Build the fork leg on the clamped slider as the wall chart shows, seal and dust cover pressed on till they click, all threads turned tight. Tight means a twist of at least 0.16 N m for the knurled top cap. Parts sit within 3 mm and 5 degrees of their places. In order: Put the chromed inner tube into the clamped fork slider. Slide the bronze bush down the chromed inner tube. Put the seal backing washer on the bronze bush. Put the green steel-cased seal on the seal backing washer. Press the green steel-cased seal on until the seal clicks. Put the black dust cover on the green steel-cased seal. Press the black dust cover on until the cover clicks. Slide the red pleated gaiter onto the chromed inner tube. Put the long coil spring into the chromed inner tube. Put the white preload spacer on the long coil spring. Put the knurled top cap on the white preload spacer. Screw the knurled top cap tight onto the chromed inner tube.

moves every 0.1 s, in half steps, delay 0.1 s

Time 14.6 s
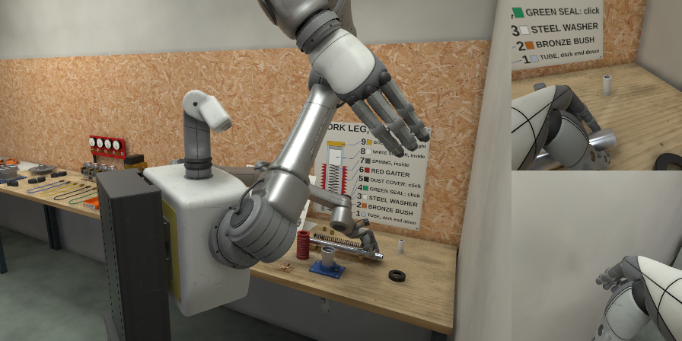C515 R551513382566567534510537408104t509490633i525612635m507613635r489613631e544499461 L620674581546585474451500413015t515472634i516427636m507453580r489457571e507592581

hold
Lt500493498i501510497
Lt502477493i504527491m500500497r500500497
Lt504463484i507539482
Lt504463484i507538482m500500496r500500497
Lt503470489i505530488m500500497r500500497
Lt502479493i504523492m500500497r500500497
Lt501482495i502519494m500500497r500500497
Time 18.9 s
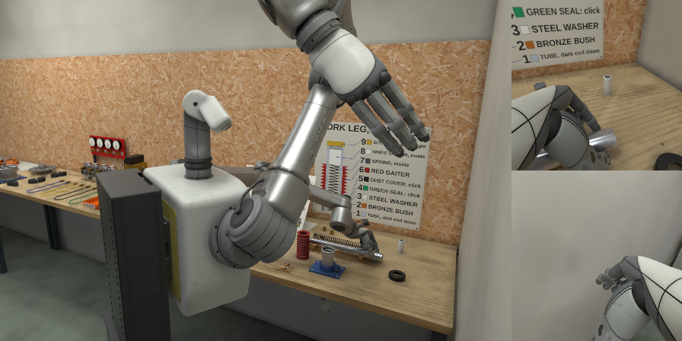C515 R551513382566567534510537408104t509490633i525612635m507613635r489613631e544499461 L620674581546585474451500413019t515474634i517425636m507453571r489455563e507592581

Lm500500506r500501506
Lm500499504r500501505
Li499500500m500500502
Lt500499500i499502500m500500502r500501502
Lt501496500i500506500
Lr500500501
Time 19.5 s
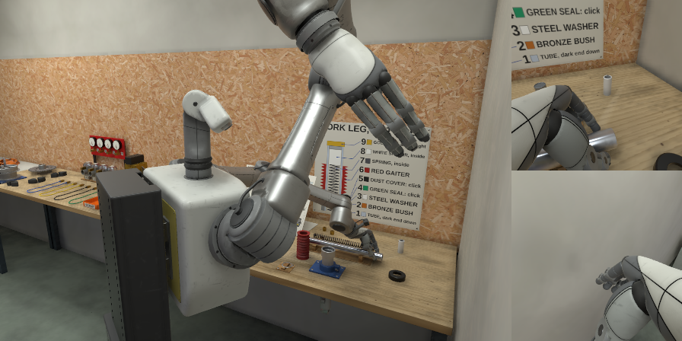C515 R551513382566567534510537408104t509490633i525612635m507613635r489613631e544499461 L620674581546585474451500413018t515474634i516425636m507454579r489456570e507592581

Lt501496500
Lt500493499i501509498
Lt502477493i504525491m500500497r500499498
Lt504463485i507538482r500500497
Lt504462483i507539481m500500496r500500497
Lt503470488i505531487m500500497r500500497
Lt502479493i504523492m500500497r500500497
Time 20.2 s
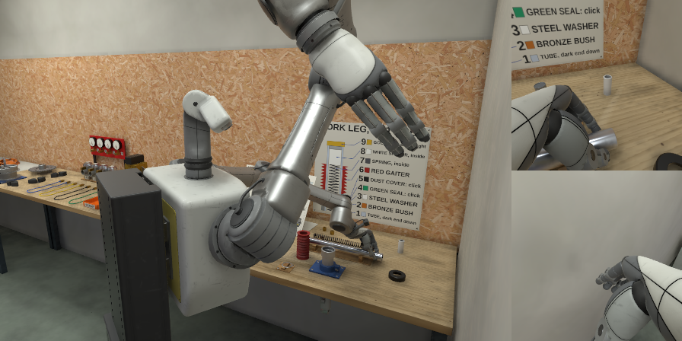C515 R551513382566567534510537408104t509490633i525612635m507613635r489613631e544499461 L620674581546585474451500413012t515470634i516430635m507453577r489456568e507592581

Lt501482495i503519494m500500497r500500497
Lt502480494i503522493m500500497r500499497
Lt502475492i503526490m500500497r500499497
Lt503471489i504530488m500500497r500499497
Lt503472490i505528489m500500497r500499497
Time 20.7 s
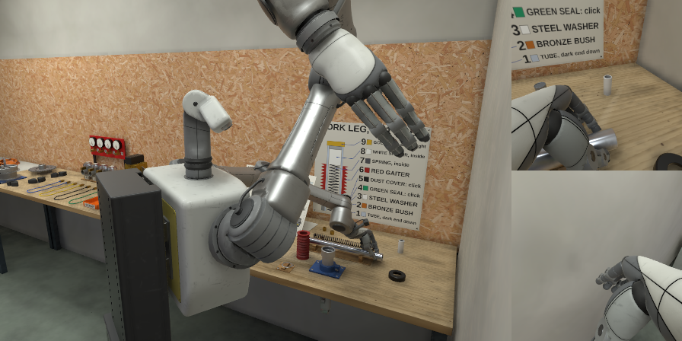C515 R551513382566567534510537408104t509490633i525612635m507613635r489613631e544499461 L620674581546585474451500413013t515470634i516430635m507453572r489455563e507592581

Lt502479494i502521493m500500497
Lt503475492i499525490m500499498r500499499
Lt503475492r500499499
Lt503474491m500498499
Lt504470489i504529488
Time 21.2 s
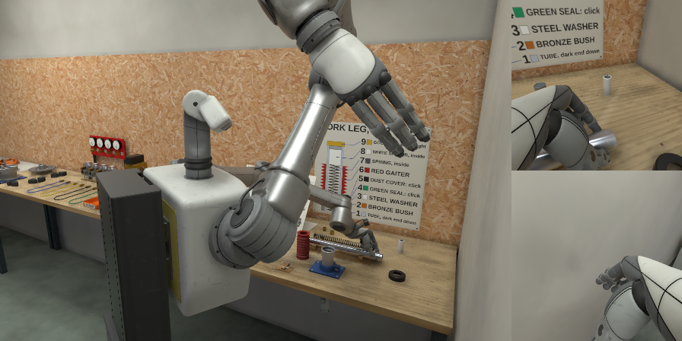C515 R551513382566567534510537408104t509490633i525612635m507613635r489613631e544499461 L620674581546585474451500413013t515471634i517430635m507453568r489454560e507592581

Lt504466487i505532486
Lt504467487
Lt503475492i503525491m500500499r500499499
Lt503477493i504522492r500499500
L498498500500500500500t504472491i505526490
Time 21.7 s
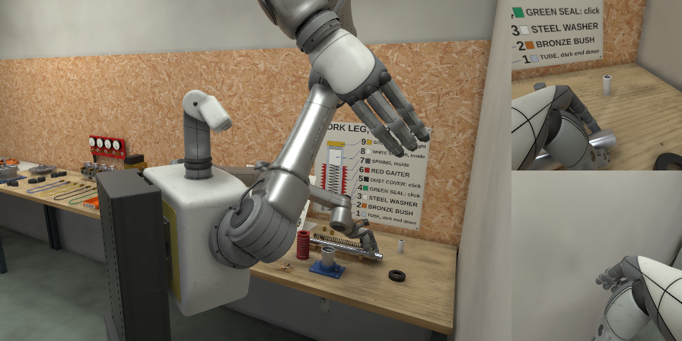C515 R551513382566567534510537408104t509490633i525612635m507613635r489613631e544499461 L620674581546585474450500413014t515470634i516430635m507451567r489453559e507592581

Lt504468488i505531487m500500501r500500501
L499498498t503474492i503525491
Lt503477492i501523491
Lt504473490i503527489
Lt503480494i502519493
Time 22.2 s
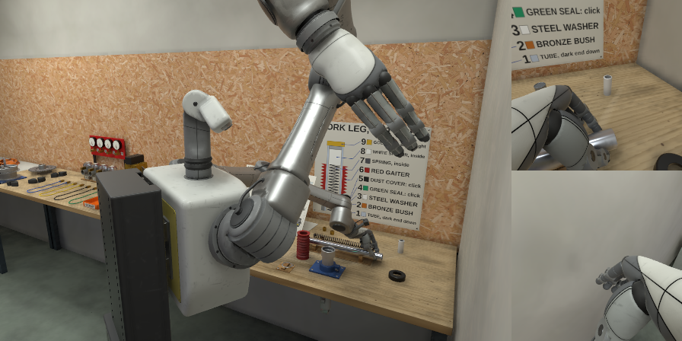C515 R551513382566567534510537408104t509490633i525612635m507613635r489613631e544499461 L620674581546585474451500413014t515470634i517430635m507451567r489453560e507592581

Lt501492498i500507498
Lt500501500i498500500
Li501500500
Li500499500
Lt500501500
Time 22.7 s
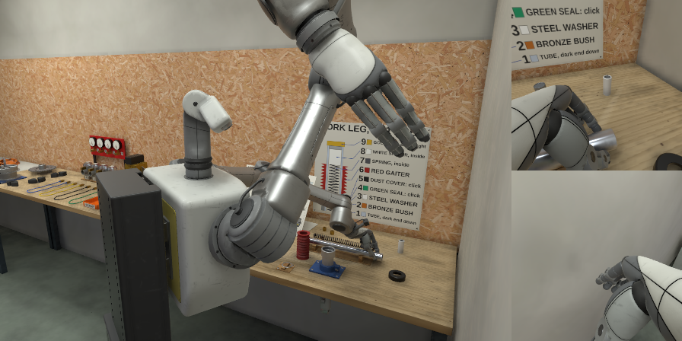C515 R551513382566567534510537408104t509490633i525612635m507613635r489613631e544499461 L620674581546585474450500413017t515473634i518428636m507451567r489453560e507592581

Lt500502500i500498500
Lt499504500i500496500
hold
Lt500501500m500501505r500502505
Lt500499500i499500500m500502508
Lm500502508r500501506
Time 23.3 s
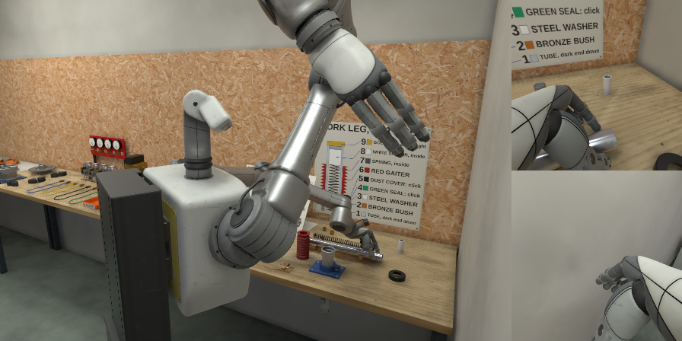C515 R551513382566567534510537408104t509490633i525612635m507613635r489613631e544499461 L620674581546585474450500413022t514476634i518424636m507452570r489454563e507592581

Lm499500506r500501506
Lm499500505
L497500497m500500502r500502504
Lm500500502r500501502
hold
L498502500
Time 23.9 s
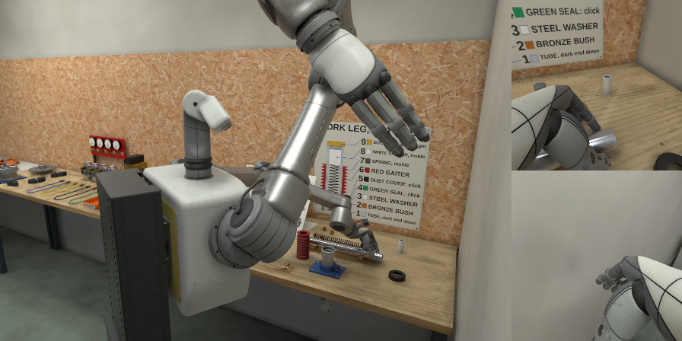C515 R551513382566567534510537408104t509490633i525612635m507613635r489613631e544499461 L620674581546585474450500413020t514475634i517424636m507453579r489456571e507592581

hold
Lr500500501
hold
Lt500499500i499502499
Lt501496500i500506499
Li500505500
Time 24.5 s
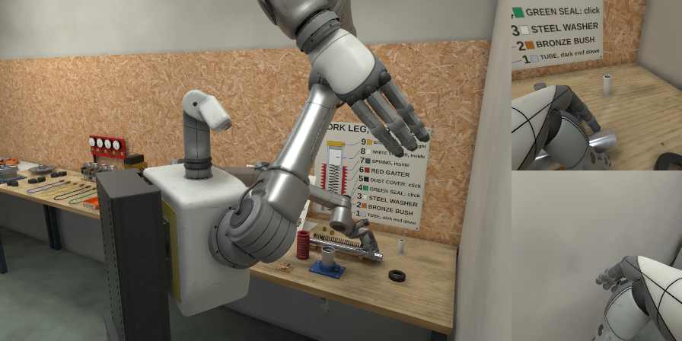C515 R551513382566567534510537408104t509490633i525612635m507613635r489613631e544499461 L620674581546585474450500413020t514475634i517424636m507453580r489457570e507592581

Lt501496500
Lt500501500i500504500
Lt501487497i502513496m500500499r500500499
Lt503471490i504527489m500500497r500500497
Lt505458481i507538480m500500496
Lt505458482i507537482r500500497
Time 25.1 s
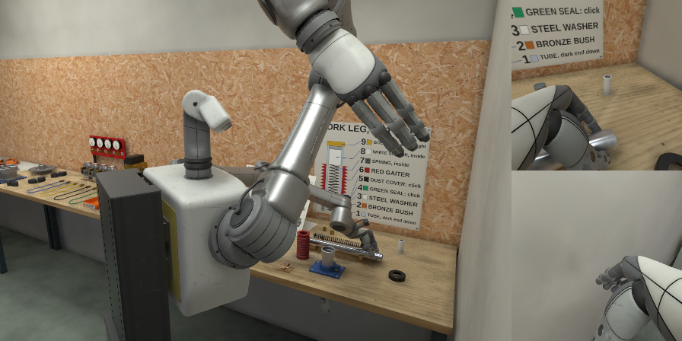C515 R551513382566567534510537408104t509490633i525612635m507613635r489613631e544499461 L620674581546585474450500413013t515472634i517431635m507453578r489456569e507592581

Lt505458482i508537481m500500497r500500497
Lt504461484i506536483m500500497r500500497
L499500498t504465486i506532486m500500497r500499497
Lt502472490i504525490m500500497r500499497
Lt503468488i505529488m500500497r500499497
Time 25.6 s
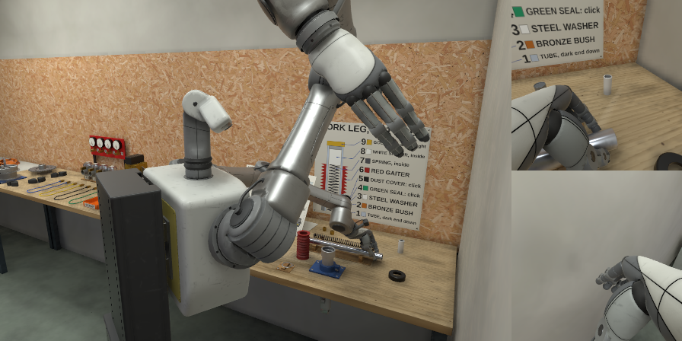C515 R551513382566567534510537408104t509490633i525612635m507613635r489613631e544499461 L620674581546585474451500413012t515471634i517431635m507453573r489456564e507592581

Lt504464486i506533485m500500497
Lt504461483i507536482m500500497r500499498
Lt505459482i508538481m500499498
Lt505459482r500498499
Lt505459482m500499499
Lt505459482m500499499
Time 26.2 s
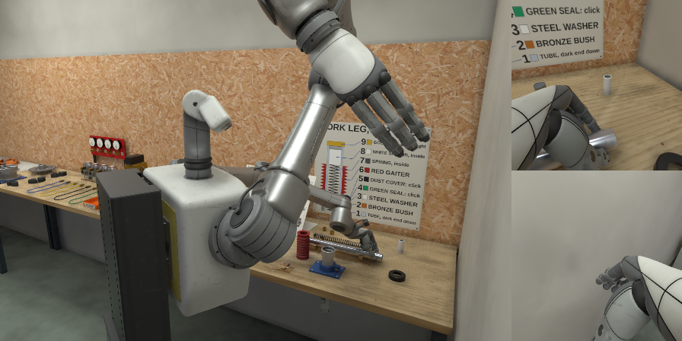C515 R551513382566567534510537408104t509490633i525612635m507613635r489613631e544499461 L620674581546585474451500413013t515470634i516431635m507452568r489453560e507592581

Lt505459482
Lt505459482
Lt504459482
Lt504459482
Lt504459482
L497498497t504459482
L496482499501500502500t504459482
L496460499504500507500t504460482
L491432502506500510500t504459482
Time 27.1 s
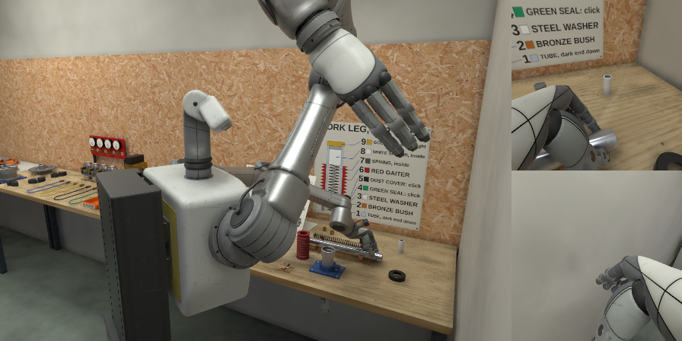C515 R551513383566567534510537408104t509490633i525612635m507613635r489613631e544499461 L620674581545585474450500413013t515470634i516431635m507451567r489453560e507591581

L485412503506500510500t504459482
L480402507507500512500t504459482
L474400512507502514500t504459482
L470404515507502514500t504459482
L465406518505500512500t504459482
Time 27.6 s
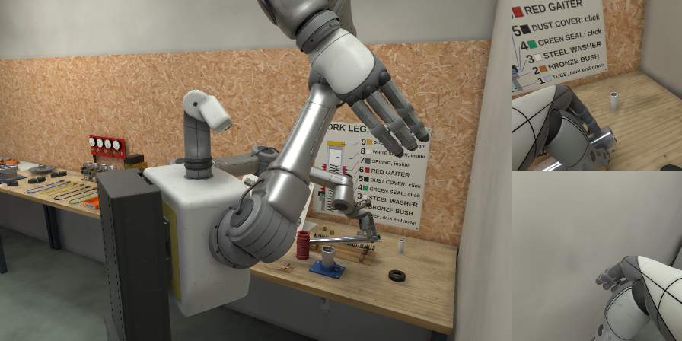C515 R551513382566567534510537408104t509490633i525612635m507613635r489613631e543499461 L616653583537591479451500413013t515470634i516431635m507451567r489453560e504576585

L458410521505500512500t504459482
L454412522507502512500t504459482
L449416525507502514500t504459482
L448420528505500514500t504459482
L443424531505500512500t504459482
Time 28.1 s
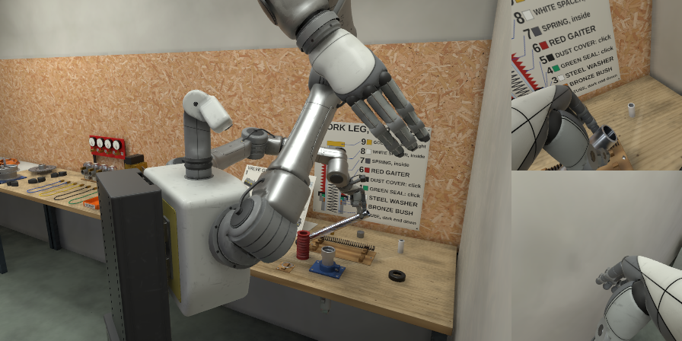C515 R551513382566567534510537408104t509490633i525612635m507613635r489613631e543499461 L605631589527595485450500413013t515470634i516431635m507451567r489453560e495560591

L441428533507500512500t504459482
L436434534507500512500t504459482
L434438535505500512500t504459482
L429442536505500514500t504459482e450464511
L427448538507500514500t504459482e451466509
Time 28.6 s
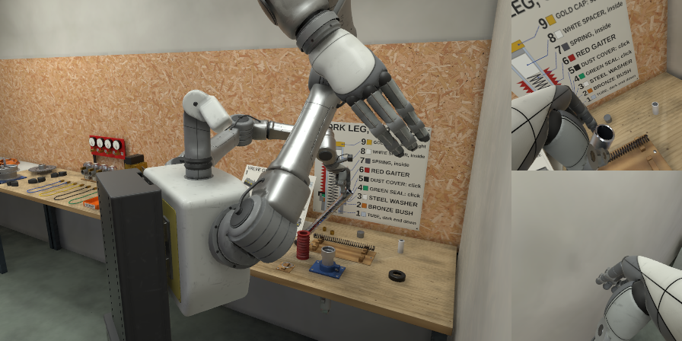C515 R551513382566567534510537408104t509490633i525612635m507613635r489613631e543499461 L589613599517598491451500413013t515470634i516431635m507451567r489453560e482548595

L425456539507500514500t504459482e449472508
L424462541507500512500t503459482
L422468543507500512500t503459482
L420472542505500514500t503459482
L422480541505500514500t503459482
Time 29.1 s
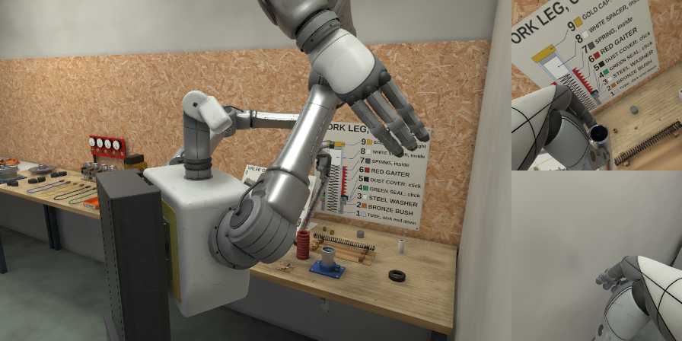C515 R551513382566567534510537408104t509490633i525612635m507613635r489613631e543499461 L569602610507600497451501413013t515470634i516431635m507451567r489453560e466541598

L427486538505500512500t503459482
L437490532506500510500t503459482
L448494527504500507500t503459482
L463496518502500507500t503459482
L475498510t503459482
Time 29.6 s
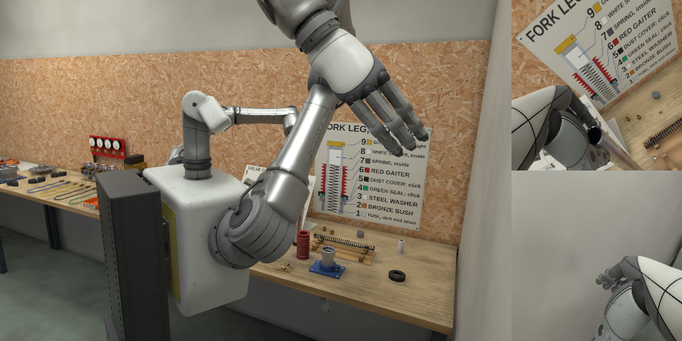C515 R550513383566567534510537408104t509490633i525612635m507613635r489613631e544499461 L550599621498600502451500413013t515470634i516431635m507451567r489453560e451539600

L487496503501500502500t503459482
L496494499t503459482
L501488496t503459482
L502482492t503459482
L503472488t503459482
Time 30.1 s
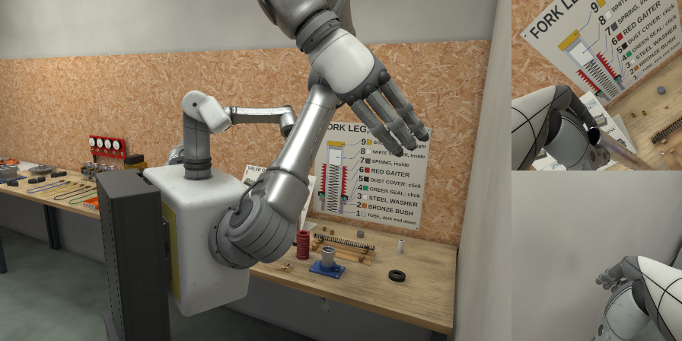C515 R551513383566567534510537408104t509490633i525612635m507613635r489613631e544499461 L547598623496600502450500413013t515470634i516431635m507451567r489453560e449539600

L504464484500502500500t503459482
L505456479t503459482
L507450473499502498500t503459482
L510442467499504496500t503459482
L513438462499506496500t503459481e511478490
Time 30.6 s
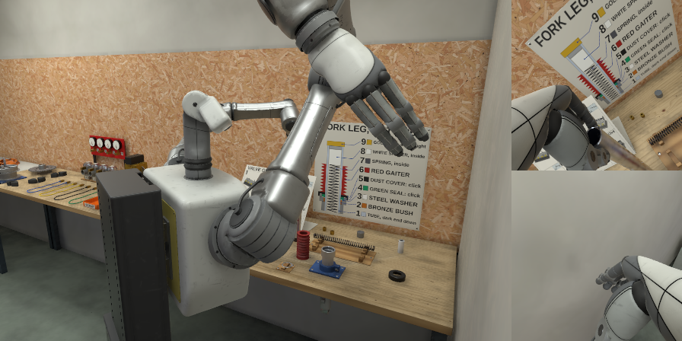C515 R551513383566567534510537408104t509490633i525612635m507613635r489613631e544499461 L548591619496600502449500414013t515470634i516431635m507451567r489453560e449537599

L518440453499506498500t503459481e515476489
L521442446497506495500t503459482e519480490
L523446440497506495500t503459482e519482490
L521450437497506495500t503459482e521482489
L524456436498508493500t503459481e523484489
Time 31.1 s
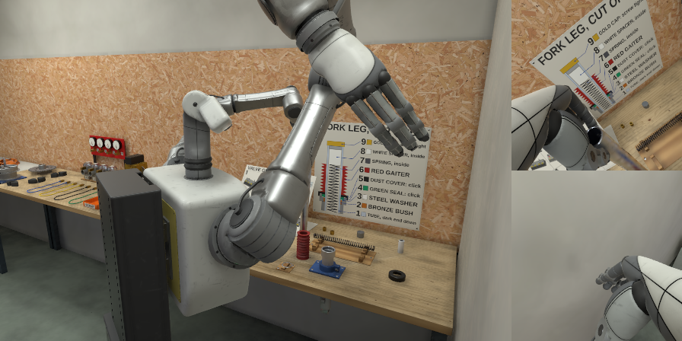C515 R551513383566567534510537408104t509490633i525612635m507613635r489613631e544499461 L554577607501600500445500417013t515470634i516431635m507451567r489453560e452531596

L524460436498508493500t502459481e523486491
L523470438497508495500t502459481e525488492
L521478439497506495500t502459482e525490492
L519486447497506495500t502459482e520494495
L515490454497506495500t502459481e517496496
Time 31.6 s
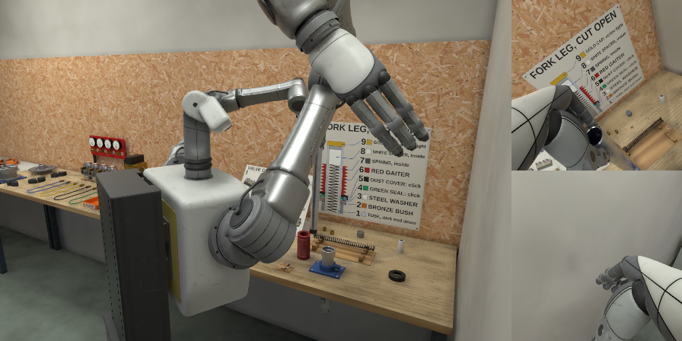C515 R551513383566567534510537408104t509490633i525612635m507613635r489613631e543499461 L560570591506600498440502420013t515470634i516431635m507451567r489453560e457528594

L511494464t502459481e515496496
L509496471499502498500t502459481
L508496477499502498500t502459481
L504498483499502498500t502459481
L501498488t502460481
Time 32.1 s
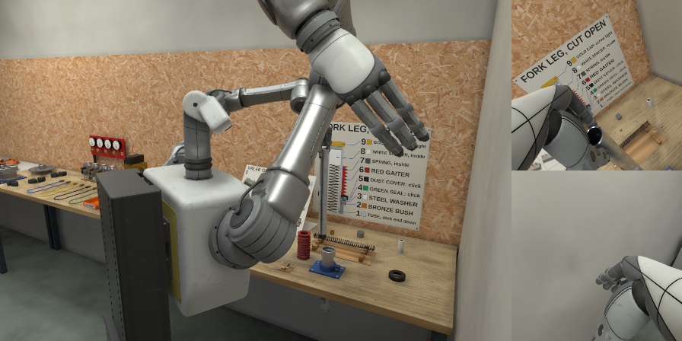C515 R551513383566567534510537408104t509490633i525612635m507613635r489613631e543499461 L564570583509600495437502422013t515470634i516431635m507451567r489453560e460527593

L500496492t502460482i508539480
Lt502460482
Lt502460482
L497492495t502460482
Lt502460482
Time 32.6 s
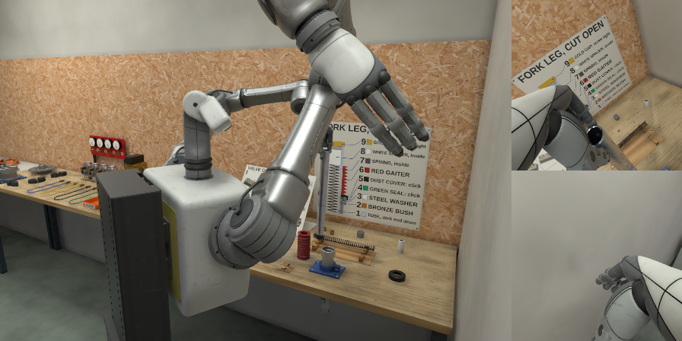C515 R551513383566567534510537408104t509490633i525612635m507613635r489613631e543499461 L564571581509599495437502423013t515470634i516431635m507451567r489453560e461527593

Lt502460482
Lt502460482
Lt502460482
L499492496t502460482
Lt502460482
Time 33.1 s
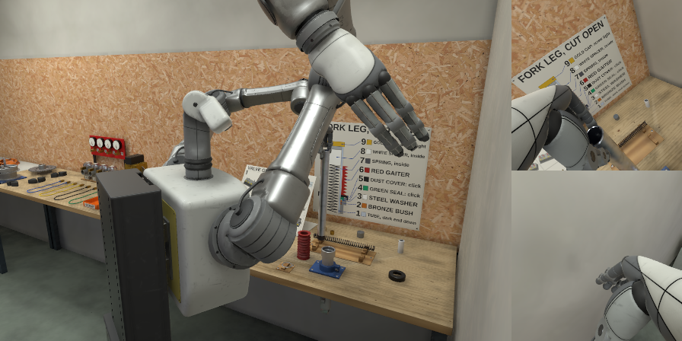C515 R551513383566567534510537408104t509490633i525612635m507613635r489613631e543499461 L564571581509599495437502423013t515470634i516431635m507451567r489453560e461527593

Lt502460482
Lt501460482
Lt501460482
Lt501460482
L499492494t501460482
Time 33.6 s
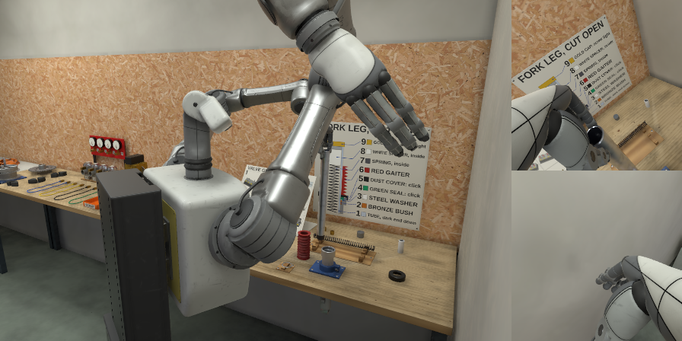C515 R551513383566567534510537408104t509490633i525612635m507613635r489613631e543499461 L564571581509599495437502423013t515470634i516431635m507451567r489453560e461527593

L500494492t501460482
L501494488t501460482
L503496486t501460482
L506496483t501460482
L507498481t501460482
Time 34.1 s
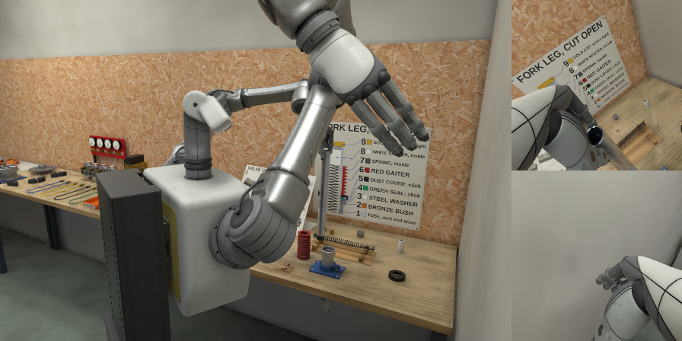C515 R551513383566567534510537408104t509490633i525612635m507613635r489613631e543499461 L565571580509599495437502423013t515470634i516431635m507451567r489453560e462527592

L508498477t501460482
L509498473t501460482
L511498472t501460482
L511498472t501460482
L510500474t501460482
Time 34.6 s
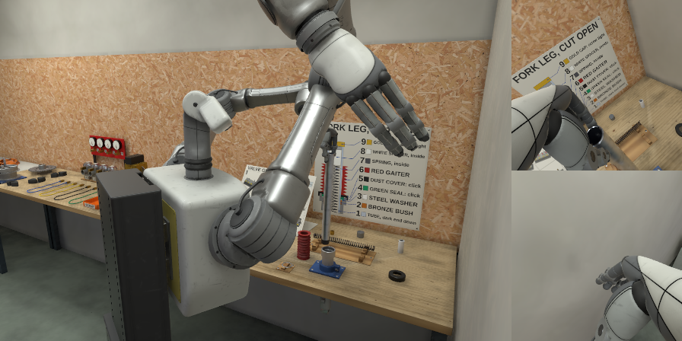C515 R551513383566567534510537408104t509490633i525612635m507613635r489613631e543499461 L568573574509599495437502423013t515470634i516431635m507451567r489453560e466526591

L508498477t501460482
L507498479t501460482
L505496481t501460482
L504496484t501460482
L503494488t501460482
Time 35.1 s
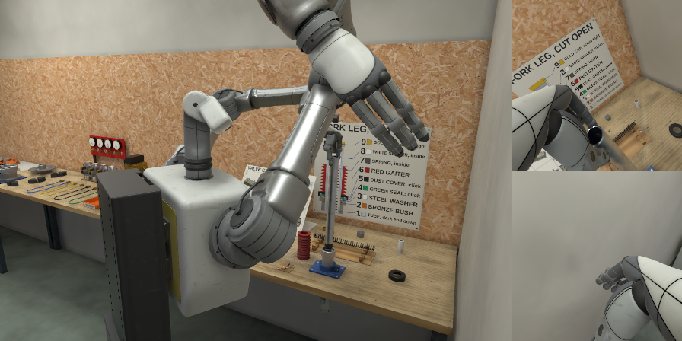C515 R551513383566567534510537408104t509490633i525612635m507613635r489613631e543499461 L571574569509599495437502423013t515470634i516431635m507451567r489453560e470526590

L500494492t501460482
L499494494t501460482
Lt500460482
Lt500460482
Lt500460482
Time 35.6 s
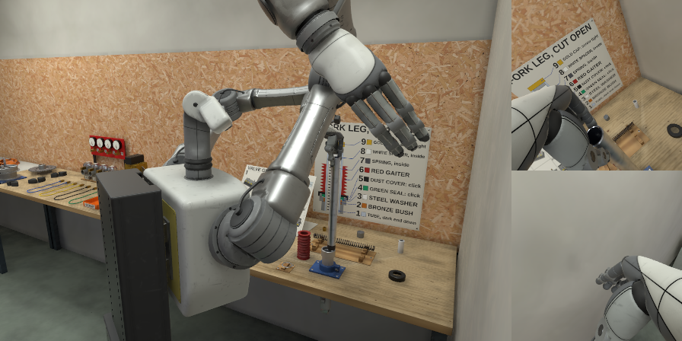C515 R551513383566567534510537408104t509490633i525612635m507613635r489613631e543499461 L571575568509599495437502423013t515470634i516431635m507451567r489453560e472526589

Lt500460482
Lt500460482
Lt500460482
L497492497t500460482
Lt500460482
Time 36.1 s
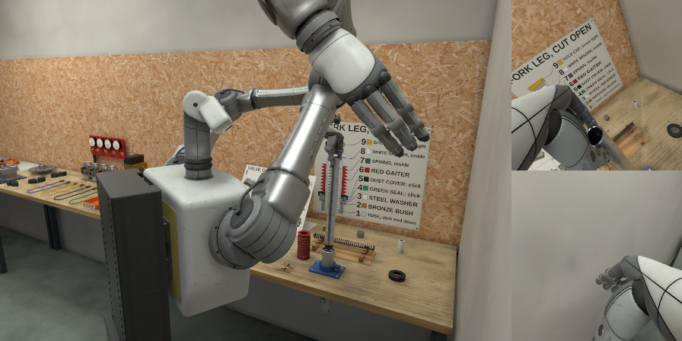C515 R551513383566567534510537408104t509490633i525612635m507613635r489613631e543499461 L571575568509599495437502423013t515470634i516431635m507451567r489453560e472526589

L497492497t500460482
L496492499t500460482
L494494499t500460482
L494494499t500460482
L496492499t500460482
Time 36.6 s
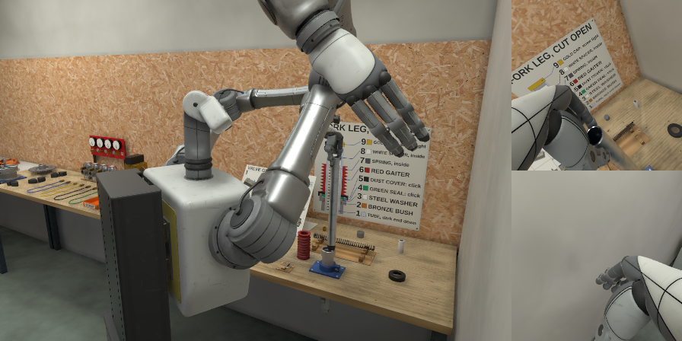C515 R551513383566567534510537408104t509490633i525612635m507613635r489613631e543499461 L571575568509599495437502423013t515470634i516431635m507451567r489453560e471526589

L496492501t500460482
Lt500460482
L494492499t500460482
Lt500460482
L496492499t500460482
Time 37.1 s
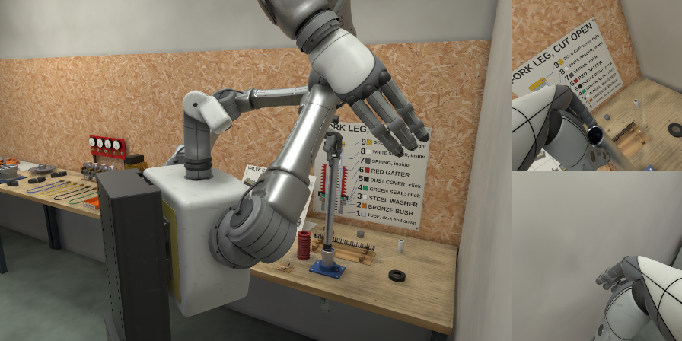C515 R551513383566567534510537408104t509490633i525612635m507613635r489613631e543499461 L570575569509599495437502423013t515470634i516431635m507451567r489453560e470526590

Lt500460482
Lt500460482
L497492497t500460482
Lt500460482
Lt499460482
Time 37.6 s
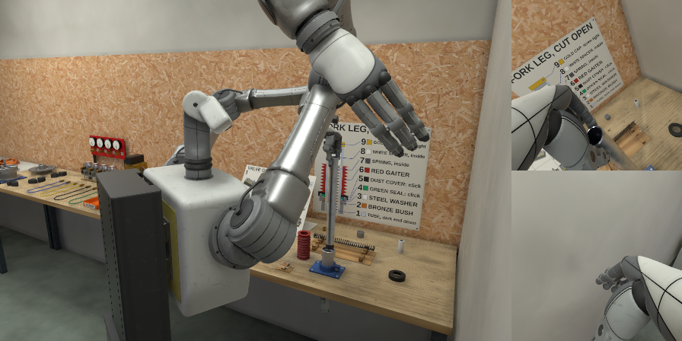C515 R551513383566567534510537408104t509490633i525612635m507613635r489613631e543499461 L570575569509599495437502423013t515470634i516431635m507451567r489453560e470526590

Lt499460482
Lt499460482
L499496498t499460482
L499500498t499460482
L499504496t499460482
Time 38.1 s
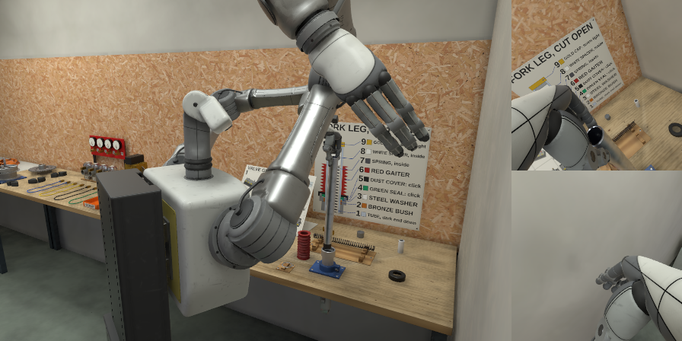C515 R551513383566567534510537408104t509490633i525612635m507613635r489613631e543499461 L570575569509599495437502423013t515470634i516431635m507451567r489453560e470526590

L499504496t499460482
L499504498t499460482
L499504498t499460482
L499504498t499460482
L497504497t499460482
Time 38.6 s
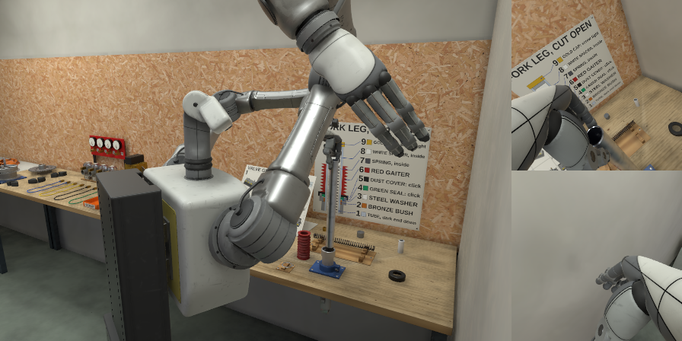C515 R551513383566567534510537408104t509490633i525612635m507613635r489613631e543499461 L570578569509599495437502423013t515470634i516431635m507451567r489453560e470527590

L497504497t499460482
L499504496t499460482e504500499
L499504496t499460482e504498499
L497504495t499460482e504502499
L497504497t499460482i507539480e504504501
